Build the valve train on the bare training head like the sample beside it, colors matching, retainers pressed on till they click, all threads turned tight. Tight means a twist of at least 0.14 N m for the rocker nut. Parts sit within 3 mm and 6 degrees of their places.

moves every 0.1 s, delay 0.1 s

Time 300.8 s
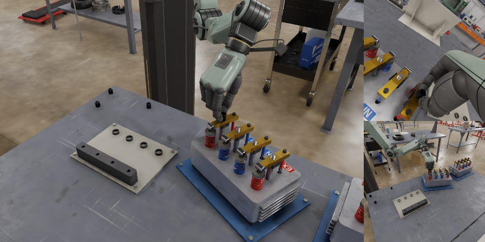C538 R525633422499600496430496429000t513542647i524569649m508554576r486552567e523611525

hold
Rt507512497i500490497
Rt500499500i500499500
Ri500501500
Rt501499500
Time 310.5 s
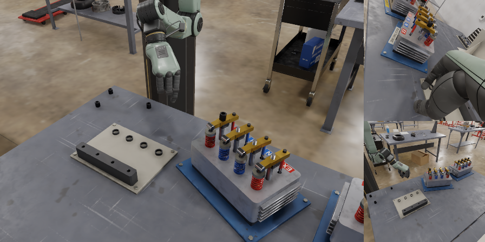C538 R488648472502600497532496405015t519532649i520580650m508553589r487548580e506627571

R471525536500486501500
R471525536501486501500
R473525534502487501500
R474525532501487501500
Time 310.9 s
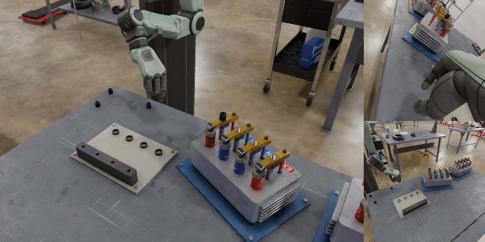C538 R476659488502600496551495414015t519532649i520580650m508553589r487548580e508627577

R479523526501490501500
R486518518502493500500
R492511509
R497504503501499501500
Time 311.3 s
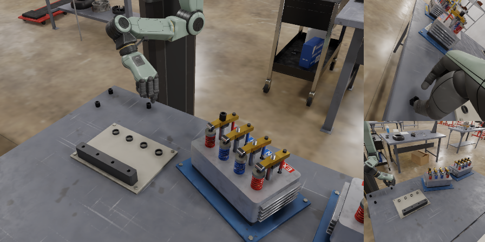C538 R468668498503600497562495422015t519532649i520580650m508553589r487548580e507627576

hold
hold
R500500499
R499504498
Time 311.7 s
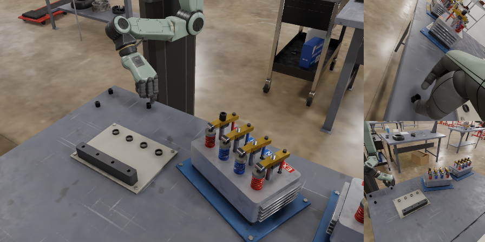C538 R468669499502600497562496422015t519532649i520580650m508553589r487548580e507627576

R499508498
R500511499
R501513499
R500511500
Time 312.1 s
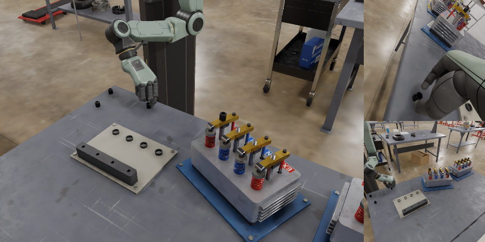C538 R468673498502600498562497422015t519532649i520580650m508553589r487548580e507627576

R500508500
R500504500
R500501500
hold
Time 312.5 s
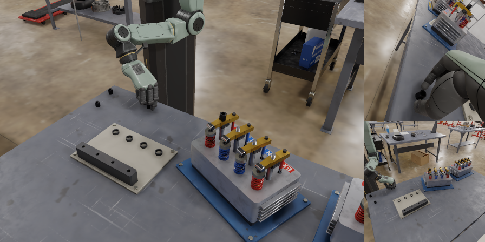C538 R468676498502600497562497422015t519532649i520580650m508553589r487548580e507627576

hold
Rt500504500i500497500
Rt500506500i500496500
Ri501496500
Rt500505500i501495500
Rt500505500i501496500
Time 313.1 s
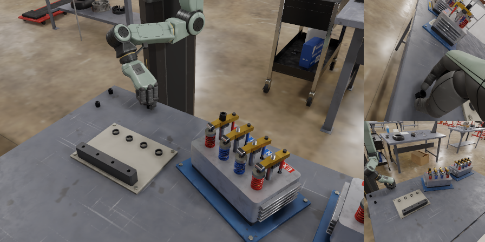C538 R468676498502600497562497422008t520537649i521576650m508553589r487548580e507627577

Rt500505500i500496500
Rt500501500i499500500
Rt500503499i500496499r500500499
Rt500507497i501492497m500500496r500500497
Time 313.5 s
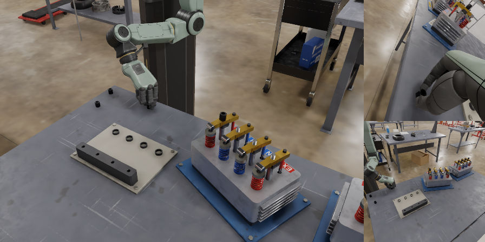C538 R468675498502600497562497422004t520540649i521574650m508553589r487548580e507627577

Rt501510497i502489497r500500496
R501497498i502491497
R504491495t501510497m500500496r500500496
R509485488i501491497
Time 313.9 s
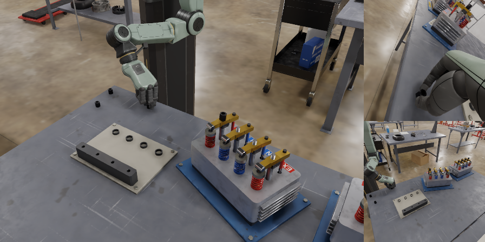C538 R468675497502600497562497422003t519541649i522572650m508553586r487548576e507627576

R517480479m500500496r500500497
R523476471m500500496r500501497
R526474467500500500500
R526473465m500500496r500501497
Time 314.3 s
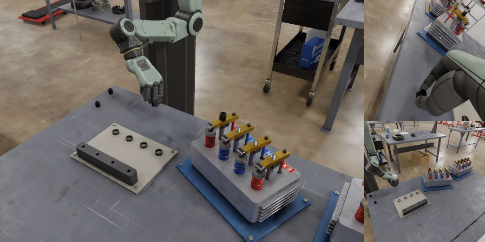C538 R474667489502600498562497422002t519541648i521572650m508553581r487548572e506627574

R527473464
R527473464m500501497r500501497
R527473465
R527473465
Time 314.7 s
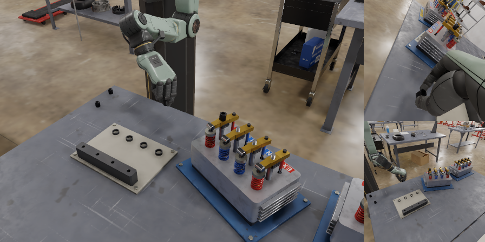C538 R486655473501600498562498422003t519541648i521572650m509553577r487550569e502626565

R528473464r500502499
R528474464
R527474464
R527474465
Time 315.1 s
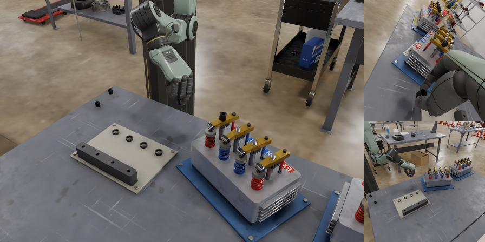C538 R498643457501600498562498422003t519541648i521572650m509554576r487552567e500623552

R527474465
R528475464499499499500
R528476463
R529478463
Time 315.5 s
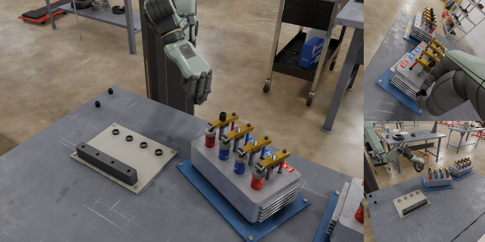C538 R511631441502600498563497422003t519541648i521572650m509554576r487552567e500618536

R529479463
R529481462
R530485461
R528493464
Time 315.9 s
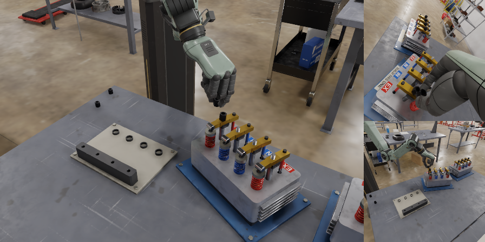C538 R523622424502600498563497422003t519541648i521572650m509554576r487552567e504609519

R523503469499500500500
R516512478
R508517489
R502515497
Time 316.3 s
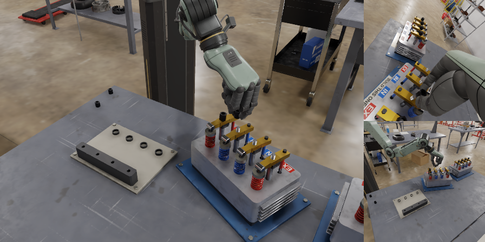C538 R534623410502600499563498422003t519541648i521572650m509554576r487552567e509601510

R500508500
hold
hold
hold
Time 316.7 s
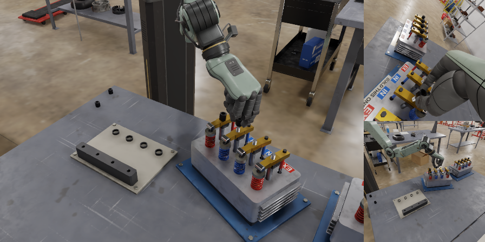C538 R535626409502600498563497422003t519541648i521572650m509554576r487552567e509602511

R499501500
R499502501
R499504502
R500504501
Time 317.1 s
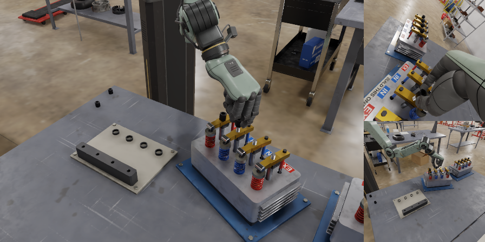C538 R534627409502600497563497422003t519541648i521572650m509554576r487552567e509602511

R500504500
R500505500
R500505500
R500504500
